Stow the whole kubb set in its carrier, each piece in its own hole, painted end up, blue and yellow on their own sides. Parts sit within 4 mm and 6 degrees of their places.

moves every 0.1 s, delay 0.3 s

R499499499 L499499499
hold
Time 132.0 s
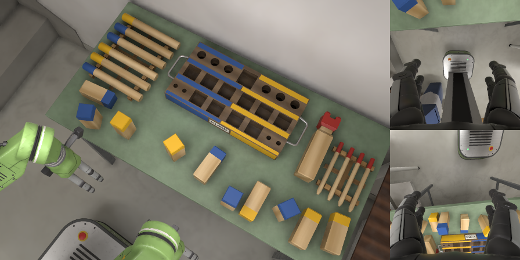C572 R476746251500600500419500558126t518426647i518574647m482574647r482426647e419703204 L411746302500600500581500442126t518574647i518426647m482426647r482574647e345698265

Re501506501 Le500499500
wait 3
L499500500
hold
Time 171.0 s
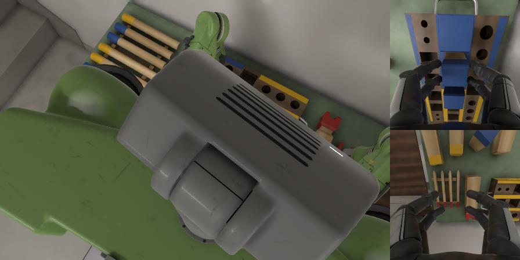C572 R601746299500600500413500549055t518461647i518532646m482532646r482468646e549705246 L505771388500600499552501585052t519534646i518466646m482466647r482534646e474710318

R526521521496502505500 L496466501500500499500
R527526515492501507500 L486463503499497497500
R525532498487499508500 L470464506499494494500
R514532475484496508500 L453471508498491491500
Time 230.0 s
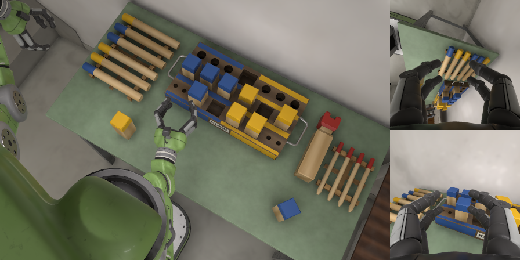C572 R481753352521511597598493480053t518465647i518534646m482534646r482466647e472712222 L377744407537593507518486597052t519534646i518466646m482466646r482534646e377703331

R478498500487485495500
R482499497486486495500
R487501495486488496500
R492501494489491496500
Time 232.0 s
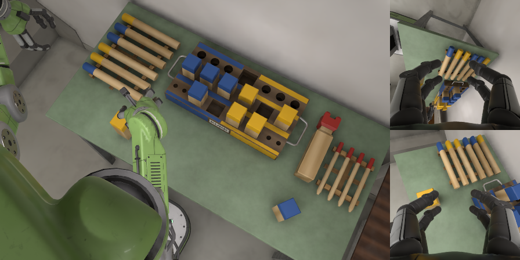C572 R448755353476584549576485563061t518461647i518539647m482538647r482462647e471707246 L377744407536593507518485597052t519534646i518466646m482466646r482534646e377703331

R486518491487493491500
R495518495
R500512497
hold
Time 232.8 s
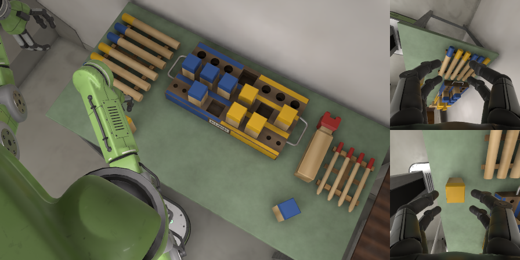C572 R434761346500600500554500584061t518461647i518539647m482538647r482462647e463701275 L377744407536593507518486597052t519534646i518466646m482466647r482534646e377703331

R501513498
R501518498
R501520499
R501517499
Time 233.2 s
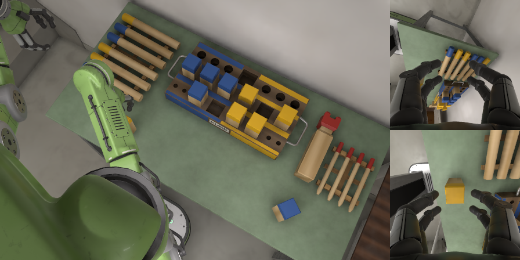C572 R433762347500600500554500584061t518461647i518539647m482538647r482462647e463701275 L377744407537593507518486597052t519534646i518466646m482466646r482534646e377703331

R501512499
R500506499
hold
R500500498
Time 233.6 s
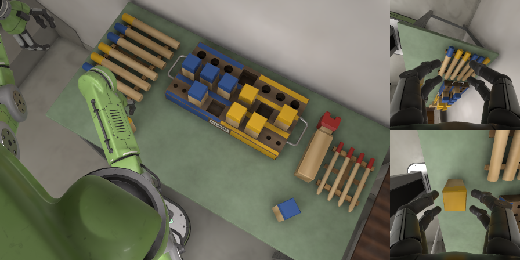C572 R434771347500600500554500584061t518461647i518539647m482538647r482462647e463704275 L377744407537593507518486597052t519534646i518466646m482466646r482534646e377703331

hold
hold
hold
Rt500505500i500495500m500495500r500505500
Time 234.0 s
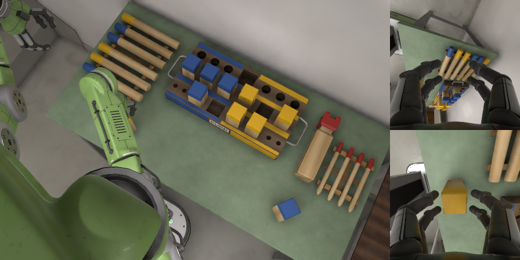C572 R434772347500600500554500584061t518461647i518539647m482538647r482462647e463704275 L377744407537593507518486597052t519534646i518466646m482466646r482534646e377703331

Rt500511500i500489500m500489500r500511500
Rt500512500i500488500m500488500r500512500
Rt500504499i500495499m500495499r500506499
Rt500511496i500484495m500483495r500517495
Rt500520493i500471490m500471490r500529489
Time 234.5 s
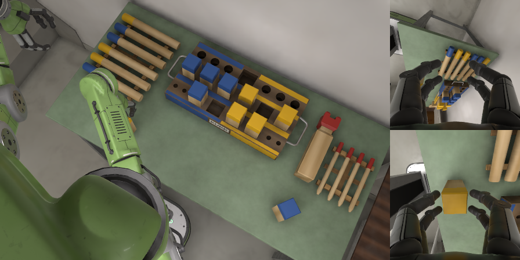C572 R434772347500600500554500584052t518467647i518534647m482534647r482466647e463704275 L377744407537593507518486597052t519534646i518466646m482466646r482534646e377703331

Rt500524491i500466486m500465486r500535485
Ri500466487r500534487
R500494499t500523492
R500485499r500533487
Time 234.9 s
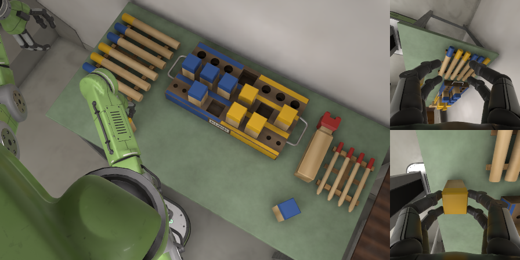C572 R434772347500600500554500584042t518471646i518529646m482529646r482471646e463704275 L377744407537593507518486597052t519534646i518466646m482466646r482534646e377703331

R502475499
R508466500
R519463502
R535464504499499498500
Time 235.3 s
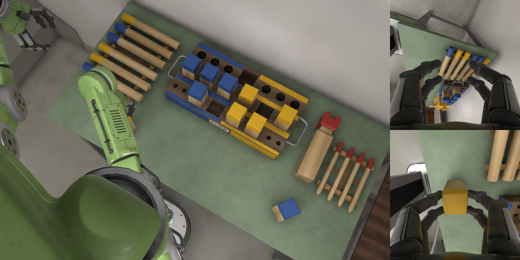C572 R434767347500600500554500584042t518472646i518529646m482529646r482472646e463702275 L377744407537593507518486597052t519534646i518466646m482466646r482534646e377703331

R549469505498499497500
R558474506497499497500
R563478506497499497500
R565481506498499497500
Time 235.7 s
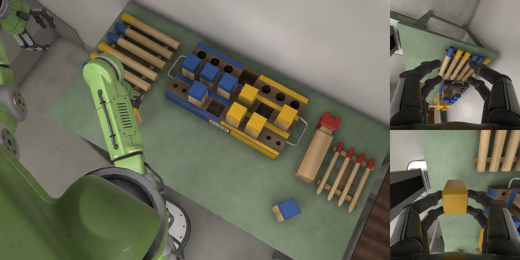C572 R444754348501600500553499585042t518472646i518529646m482529646r482472646e464699274 L377744407537593507518486597052t519534646i518466646m482466646r482534646e377703331

R565482505499499497500e512498510
R565482504499500496500
R565483503499500496500
R566483504
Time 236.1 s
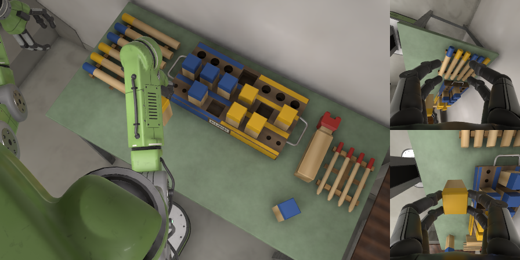C572 R470745351504600497552501585042t518472646i518529646m482529646r482472646e469695277 L377744407537593507518486597052t519534646i518466646m482466646r482534646e377703331

R566485504500500497500
R566486505501500497500
R566488505
R567490504502500498500e527499520 Le500499501
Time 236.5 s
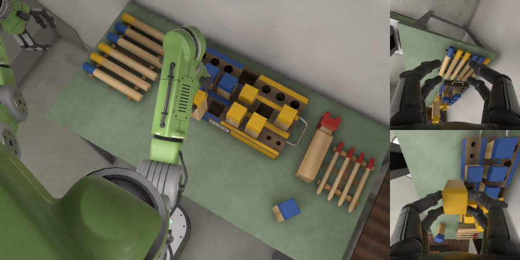C572 R500738354508600496552500586042t518472646i518529646m482529646r482472646e477692284 L377744407537593507518486597052t519534646i518466646m482466646r482534646e377704331

R567493504
R567498503502501500500
R563507503502501502500
R553523503502501504500
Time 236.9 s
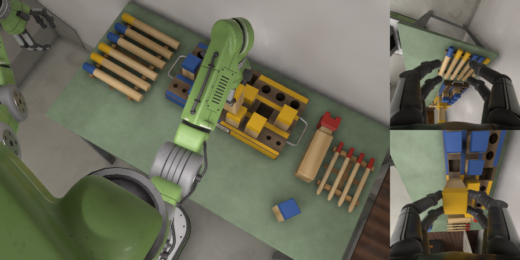C572 R524735356509600497552498586042t518472646i518529646m482529646r482472646e485691290 L377744407537593507518486597052t519534646i518466646m482466646r482534646e377704331

R539534503502500505500
R523538501502500504500
R510534500502500502500
R502527499
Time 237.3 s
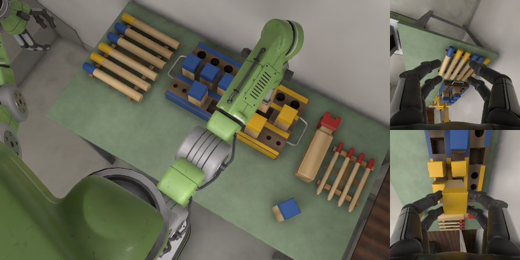C572 R549743359502600498553500585042t518472646i518529646m482529646r482472646e501690298 L378744407536593507518485597052t519534646i518466646m482466646r482534646e377704331

R500517499
R500508499501500500500
hold
hold
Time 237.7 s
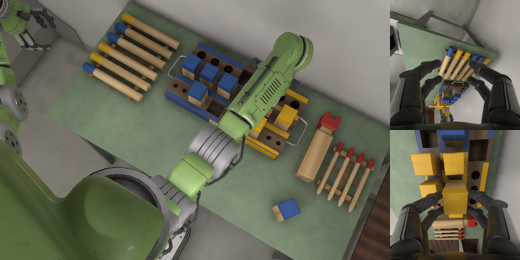C572 R551755359500600499553501585042t518472646i518529646m482529646r482472646e503693299 L377744407536593507518485597052t519534646i518466646m482466646r482534646e377704331

hold
R499501499500500499500
R499502498
R499503498
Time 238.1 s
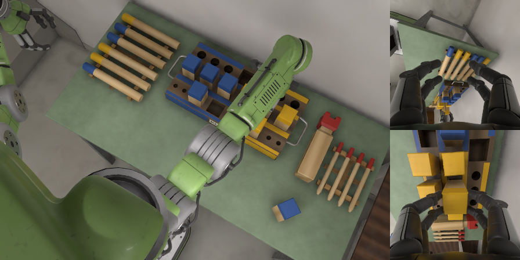C572 R552756359499600500553500585042t518472646i518529646m482529646r482472646e504693299 L377744407536593507518486597052t519534646i518466646m482466646r482534646e377704331

R500503498
R500504499
R500505499
R499506499
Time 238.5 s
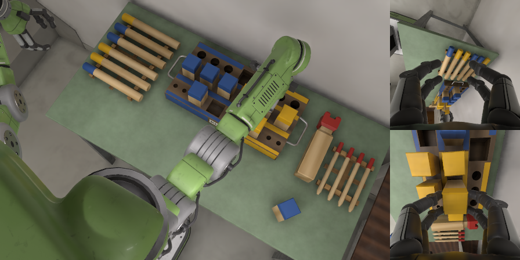C572 R551757359500600500553500585042t518472646i518529646m482529646r482472646e503694299 L377744407537593507518486597052t519534646i518466646m482466646r482534646e377704331

R499506499
R500507499
R500509498
R500511498
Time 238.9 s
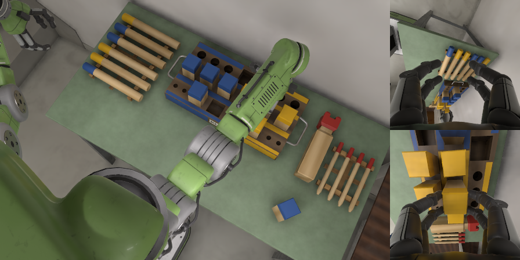C572 R551760359500600500553500585042t518472646i518529646m482529646r482472646e503694299 L377744407536593507518486597052t519534646i518466646m482466646r482534646e377704331

R499512499
R499512499
R499511499
R500507499
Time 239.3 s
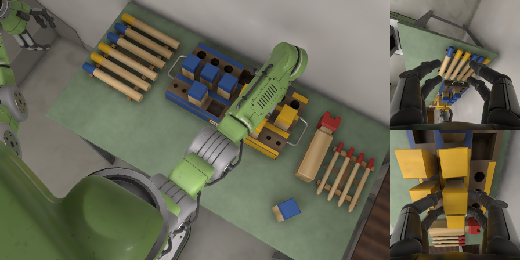C572 R551764359500600500553500585042t518472646i518529646m482529646r482472646e503696299 L377744407537593507518486597052t519534646i518466646m482466646r482534646e377704331

R500504499
hold
hold
hold
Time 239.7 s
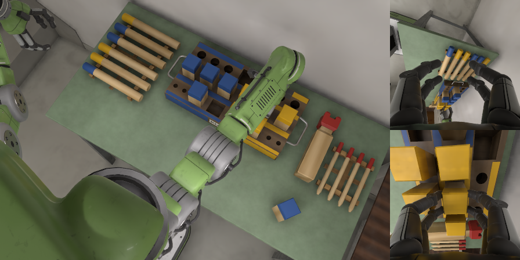C572 R551769359500600500553500585042t518472646i518529646m482529646r482472646e504697299 L377744407536593507518486597052t519534646i518466646m482466646r482534646e377704331

R500500499t500517495i500474491m500473491r500526491
Rt500506499i500491498m500490498r500509498
Rt500499500i500501500m500501500r500499500
Rt500499500i500501500m500501500r500499500
Rt500499500i500502500m500502500r500499500
Rt500498500i500502500m500502500r500499500
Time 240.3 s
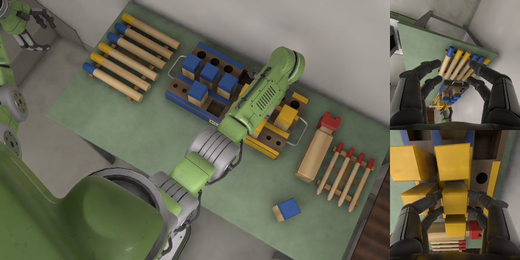C572 R551769359500600500553500585043t518471646i518530646m482530646r482471646e504697299 L377744407537593507518486597052t519534646i518466646m482466646r482534646e377704331

Rt500498500i500503500m500503500r500498500
Ri500502500m500502500r500498500
R499498498m500501500r500498500
R499489498r500498500
R500479498
R501469496
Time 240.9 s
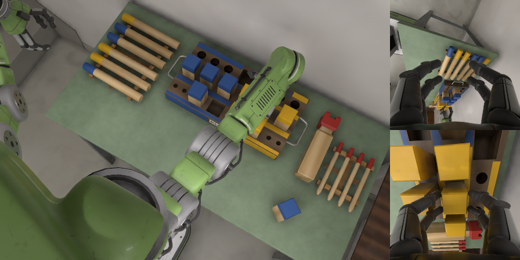C572 R551769359500600500553500585050t518467646i518534646m482534646r482468646e504697299 L377744407537593507518486597052t519534646i518466646m482466646r482534646e377704331

R502465489500502500500t500499500
R506467473500505500500m500501500e498500485
R510476456499508501500t500499500e497505475
R512488443499511501500e495510469
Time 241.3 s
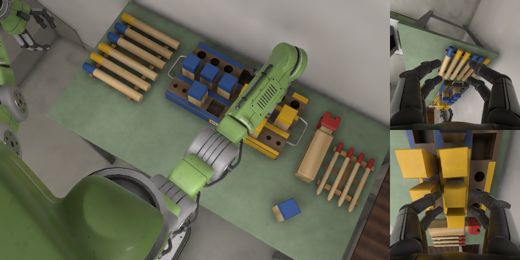C572 R551762359501600500553500585051t518467646i518534646m482534646r482466646e503695298 L377744407537593507518486597052t519534646i518466646m482466647r482534646e377704331

R513496438499512501500t500499500e494510468
R512500437499513501500e492509468
R511500437499513501500 Le500503502
R509501437499513501500
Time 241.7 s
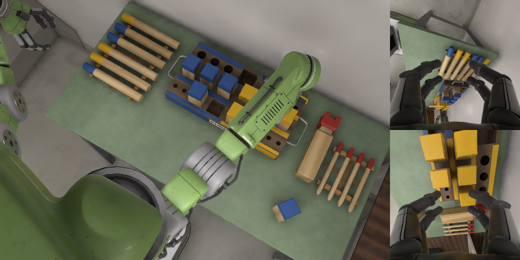C572 R556751340501600500563499577052t518466646i518534646m482534646r482466646e500699284 L377744407537593507518486597052t519534646i518466646m482466646r482534646e377703331

R508501437499513501500
R506500437500514500500
R505500436500514500500
R503501438499513500500
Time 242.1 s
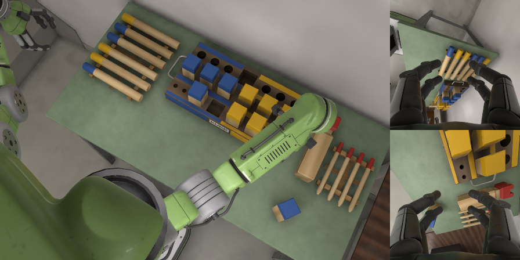C572 R560752317500600500575500566052t518466646i518534646m482534646r482466646e497701275 L378744407537593507518486597052t519534646i518466646m482466647r482534646e377704331

R502504443499512500500
R501512455499510500500
R501519467499508500500
R500522482
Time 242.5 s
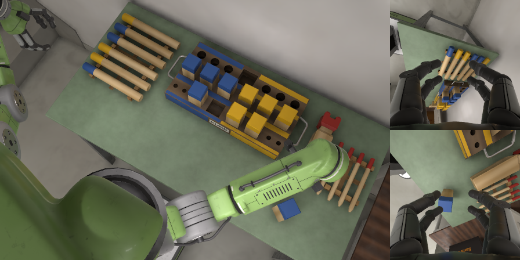C572 R562752291500600501586500550052t518466646i518534646m482534646r482466646e491703265 L377744407537593507518485597052t519534646i518466646m482466647r482534646e377704331

R500520493
R499512498
hold
hold
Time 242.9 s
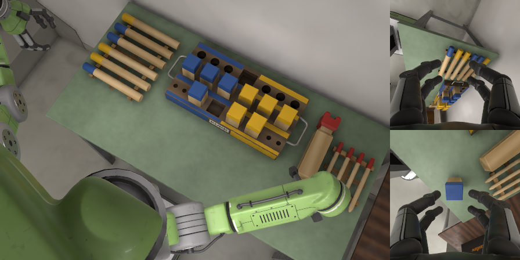C572 R563759277499600501591500540052t518466646i518534646m482534646r482466646e489706261 L378744407537593507518486597052t519534646i518466646m482466647r482534646e377704331

hold
R500507500t500497500i500504500m500503500r500496500
R500514500500501499500t500496500m500504500r500495500
R499518500i500504500
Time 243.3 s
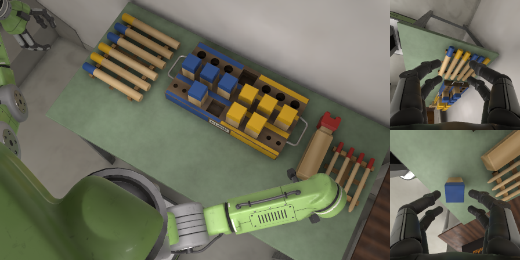C572 R563762277500600500591500540052t518466646i518534646m482534646r482466646e488707261 L378744407536593507518486597052t519534646i518466646m482466647r482534646e377704331

R499519500
R499516499
R499511499
R499505499
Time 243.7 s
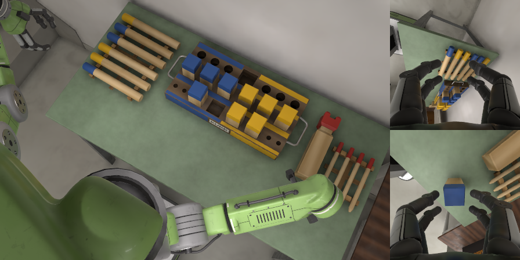C572 R563767277500600500592500540060t518462646i518538646m482538646r482462646e487709261 L378744407536593507518486597052t519534646i518466646m482466646r482534646e377704331

hold
hold
Rt500505500i500494500m500494500r500506500
Rt500511500i500489500m500489500r500511500
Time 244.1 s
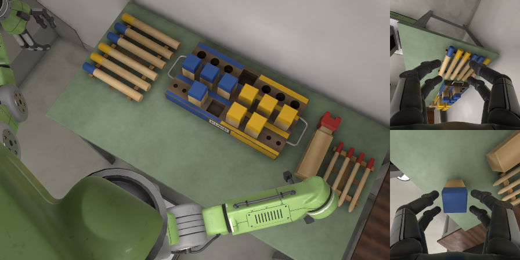C572 R563772277500600500592500540060t518462646i518538646m482538646r482461646e487710260 L377744407536593507518486597052t519534646i518466646m482466647r482534646e377704331

R500500499t500512500i500488500m500488500r500512500
Rt500503500i500495500m500495500r500505500
Rt500509497i500485496m500486496r500514496
Rt500518494i500473491m500473491r500527491
Rt500524492i500467487m500467487r500533487
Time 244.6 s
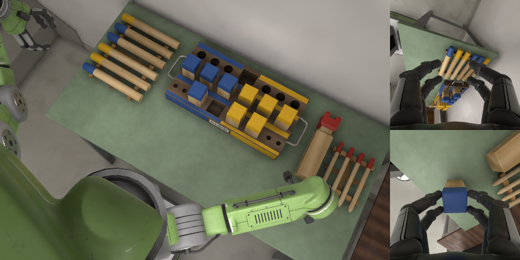C572 R563771277501600500592499540045t518469647i518531647m482530647r482469647e487710260 L377744407537593507518486597052t519534646i518466646m482466646r482534646e377704331

hold
R500494499
R500485499
R499475501
R497466505500499500500
R492462515500497501500
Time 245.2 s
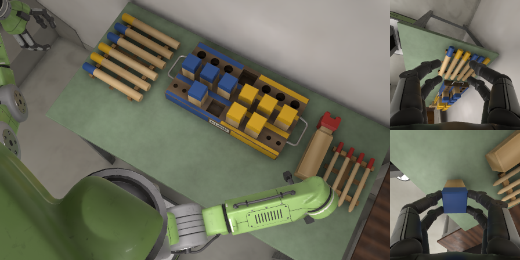C572 R563771277500600500592500540042t518471646i518529646m482529646r482471646e487709260 L378744407536593507518486597052t519534646i518466646m482466646r482534646e377704331

R487462530500493501500
R481467543500491501500
R477472551500489501500e499490511
R474476554501488502500
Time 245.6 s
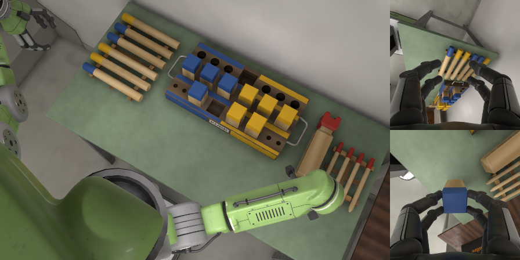C572 R561757282500600500591500542042t518471646i518529646m482529646r482471646e487704262 L378744407536593507518486597052t519534646i518466646m482466646r482534646e377704331

R472478555502488502500
R470480554502488501500
R467481553502489501500
R465482552502489501500
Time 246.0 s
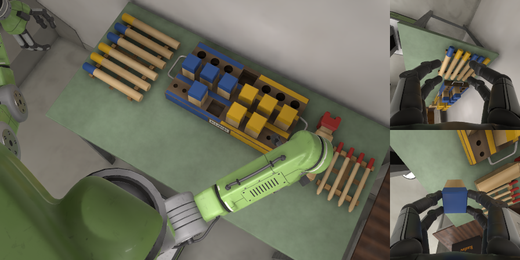C572 R551745303500600500583500556042t518471646i518529646m482529646r482471646e486699266 L377744407536593507518486597052t519534646i518466646m482466646r482534646e377704331

R464482551503489501500
R463485551504489500500e499494517
R462488551504490500500e499496520
R461493552503490501500e499496522
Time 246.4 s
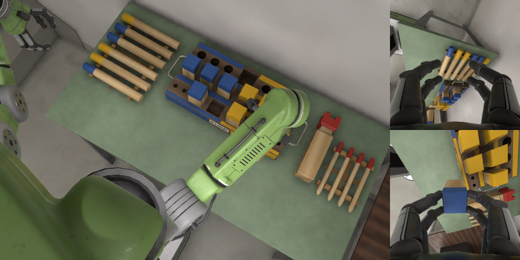C572 R537738325499600502573500569042t518471646i518529646m482529646r482471646e485694272 L377744407536593507518486597052t519534646i518466646m482466646r482534646e377704331

R461498552502490501500e499497527 Le500499501
R465511547500491500500
R473526539498492499500
R482535528497494499500
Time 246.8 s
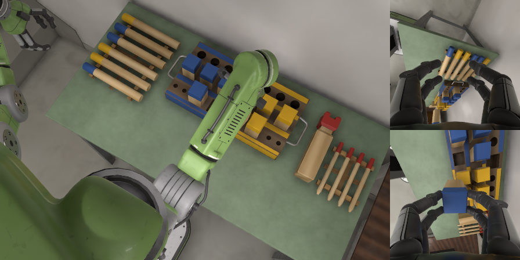C572 R522734347499600505562497579042t518471646i518529646m482529646r482471646e484693282 L377744407536593507518486597052t519534646i518466646m482466646r482534646e377704331

R490537517498496499500
R495533507
R498526501500499500500
R499516499
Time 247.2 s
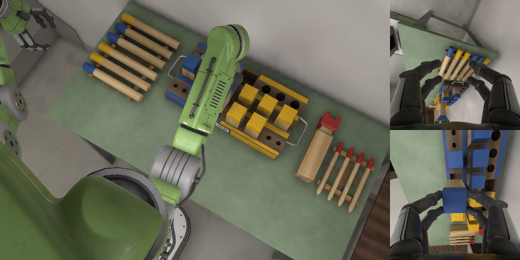C572 R511745362499600500554500584042t518471646i518529646m482529646r482471646e484696291 L377744407536593507518486597052t519534646i518466646m482466646r482534646e377704331

R500507499501500500500
hold
hold
hold
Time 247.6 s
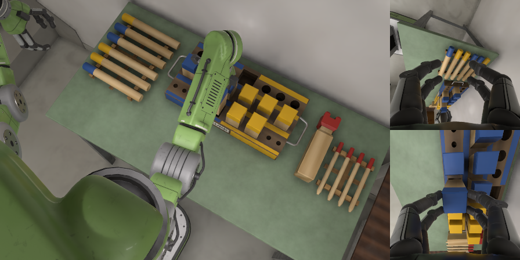C572 R511755363500600499552501585042t518471646i518529646m482529646r482471646e483699291 L377744407537593507518485597052t519534646i518466646m482466646r482534646e377704331

R500500498
R500502497501500500500
R500504497
R500504498
R500504499
